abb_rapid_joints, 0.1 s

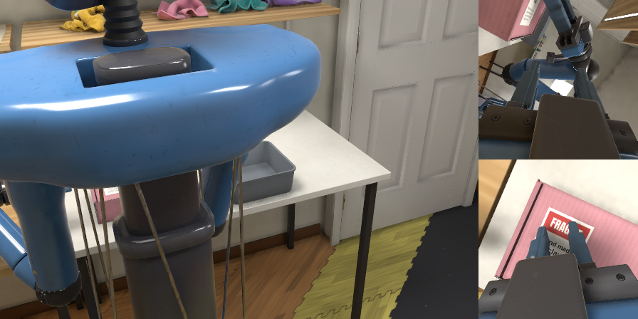R joints -32 10 130 2 -104 -1, 467 35 882, 47 33 -82, 57 -82 0, 30. L joints 35 -5 126 99 -113 51, 367 168 946, 19 -98 -8, 34 -1 94, 50. Torso joints 534. Base. Camera -826 118 1584, 82 -31 -48, -37 -93 -3
T_ROB_R: MoveAbsJ [-32.1,10.0,129.6,1.7,-104.5,-1.5], vmax, fine, tool0;
T_ROB_R: g_MoveTo 29.6;
T_ROB_L: MoveAbsJ [35.0,-4.9,125.7,98.6,-112.7,50.9], vmax, fine, tool0;
T_ROB_L: g_MoveTo 50.0;
Set_torso [533.9];
Set_base [0.0,0.0,0.0];

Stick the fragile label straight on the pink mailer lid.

T_ROB_R: MoveAbsJ [-36.3,8.8,130.9,-5.9,-104.9,6.9], vmax, fine, tool0;
Set_base [0.0,-0.2,0.0];
